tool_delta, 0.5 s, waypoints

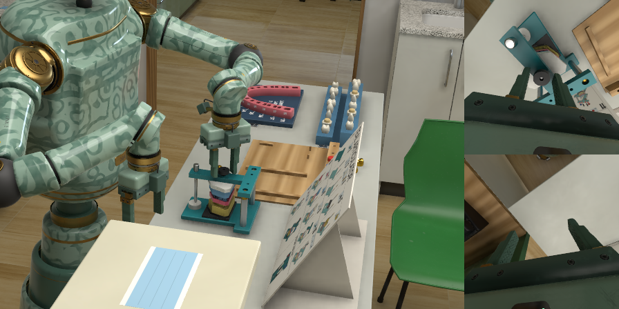R -145 824 1381, 0 100 -1, 51 0 86, 90. L 18 844 1652, 0 100 0, 89 0 45, 41. Base. Camera 974, 2 44 90, 100 -4 0

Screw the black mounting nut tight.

R500500500 L500500499500500365500 B500500500
